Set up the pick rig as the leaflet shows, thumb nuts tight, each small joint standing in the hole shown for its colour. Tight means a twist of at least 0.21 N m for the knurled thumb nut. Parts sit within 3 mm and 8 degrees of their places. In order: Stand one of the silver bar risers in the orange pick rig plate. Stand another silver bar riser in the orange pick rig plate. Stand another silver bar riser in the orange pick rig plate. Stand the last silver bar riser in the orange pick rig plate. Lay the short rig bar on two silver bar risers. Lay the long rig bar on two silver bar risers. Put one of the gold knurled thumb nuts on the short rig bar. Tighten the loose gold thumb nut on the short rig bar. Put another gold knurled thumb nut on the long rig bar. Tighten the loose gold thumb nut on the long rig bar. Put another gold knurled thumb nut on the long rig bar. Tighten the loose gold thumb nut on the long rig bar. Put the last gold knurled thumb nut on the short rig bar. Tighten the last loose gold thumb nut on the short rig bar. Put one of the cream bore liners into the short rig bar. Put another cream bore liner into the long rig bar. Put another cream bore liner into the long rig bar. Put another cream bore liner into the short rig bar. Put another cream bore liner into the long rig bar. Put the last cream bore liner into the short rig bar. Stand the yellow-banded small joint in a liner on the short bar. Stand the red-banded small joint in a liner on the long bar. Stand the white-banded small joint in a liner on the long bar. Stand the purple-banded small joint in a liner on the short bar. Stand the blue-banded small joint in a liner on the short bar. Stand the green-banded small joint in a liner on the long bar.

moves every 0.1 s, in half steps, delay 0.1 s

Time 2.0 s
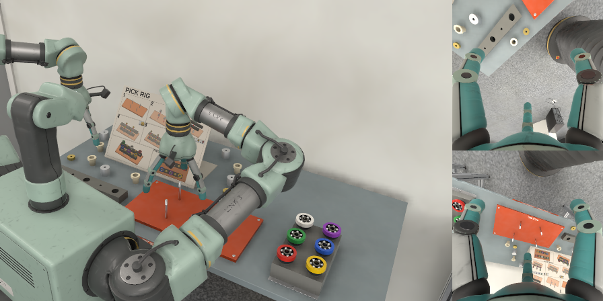C531 R478665479500600500420500560142t500418647i571541647m429541647e534623441 L398664535500600500580500440142t500582647i571459647m429459647e338596500

R500498497 L500496497
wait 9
R502494496 L500494497
R502482496e500486500 L500482497e504486504
R502466496e500470500 L500466494e504470504
R500448497e499452501 L500448494e506452503
R499436496e497442500 L500436494e506442500
R499436496e497440500 L500434497e506442500
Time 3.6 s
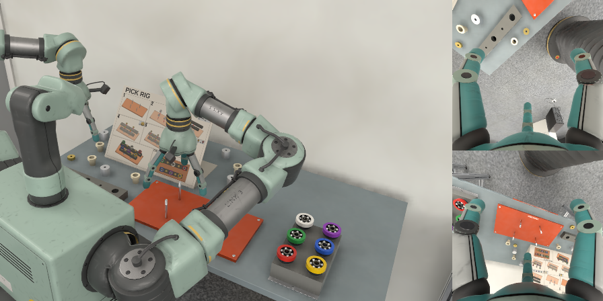C531 R478660479500600500420500560142t500418647i571541647m429541647e534619441 L398659535500600500580500440142t500582647i571459647m429459647e338592500

R499440496e499444501 L500438497e506444503
R500444497e499446501 L500442497e504446504
R501446499e499448501 L500446497e504446504
R500446497e500448500 L500446497e504446504
R502446496e500450500 L499446496e504446504
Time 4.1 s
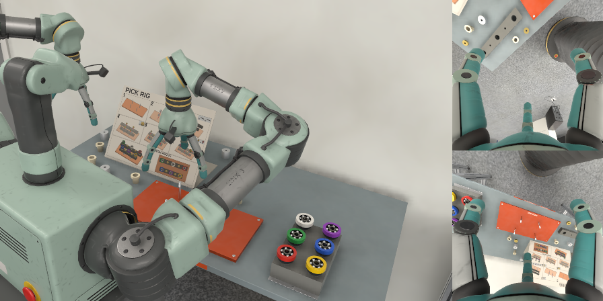C531 R478646479500600500420500560142t500418647i571541647m429541647e534604441 L398645535500600500580500440142t500582647i571459647m429459647e338577499

R500444494e500448500 L500444494e504446504
R502446496e500450500 L500446494e504448504
R500450497e499452501 L502448496e505450506
R500458497e500458503 L500458497e504454507
R500470497e501470504 L500470497e502464509
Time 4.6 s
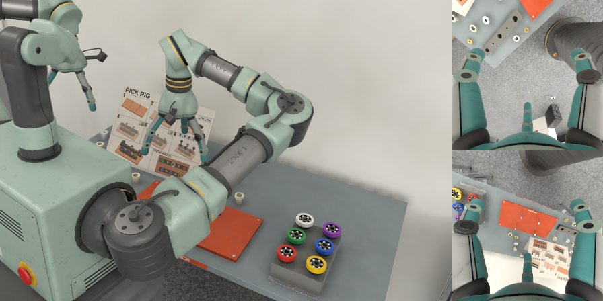C531 R478635479500600500420500560142t500418647i571541647m429541647e534593441 L398634535500600500580500440142t500582647i571459647m429459647e338566499

hold
hold
hold
hold
hold
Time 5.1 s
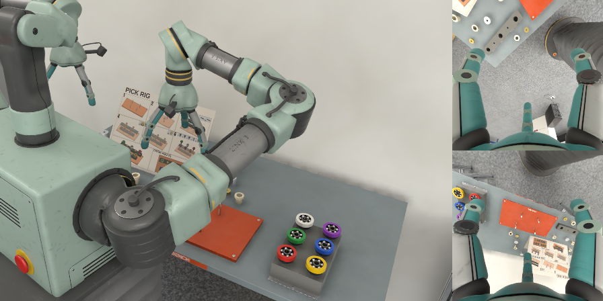C531 R478633479500600500420500560142t500418647i571541647m429541647e534591441 L398632535500600500580500440142t500582647i571459647m429459647e338564500

hold
B500501499
B500503494
B499507486
B498511478
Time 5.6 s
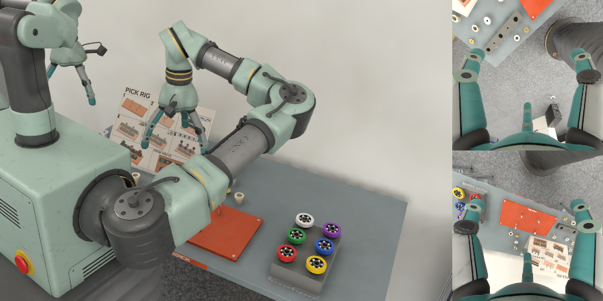C531 R478632479500600500420500561142t500418647i571541647m429541647e534591440 L399632536500600500580500440142t500582647i571459647m429459647e338564502

B498515470
B498519463
B498523455
B498527448
B498530441
